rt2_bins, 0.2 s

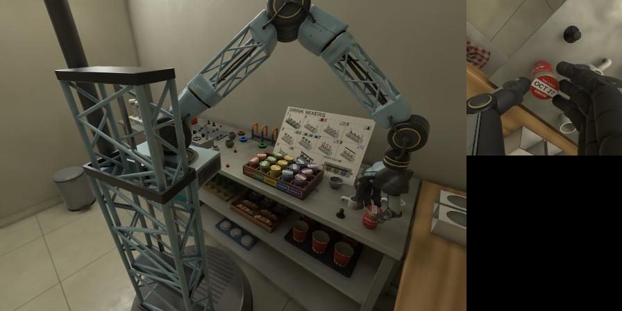R 253 -659 874, 6 3 -100, 86 51 7, 42, tips 0 -34 176, 30 26 178, 0 32 179, -30 26 178. Base. Camera -435 -510 1367, 78 43 -46, 47 -88 -3

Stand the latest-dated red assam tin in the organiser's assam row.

0 128 128 128 128 128 128 210 128 131 127 128 127 128 128 127 127 128 127 128 128 128 128
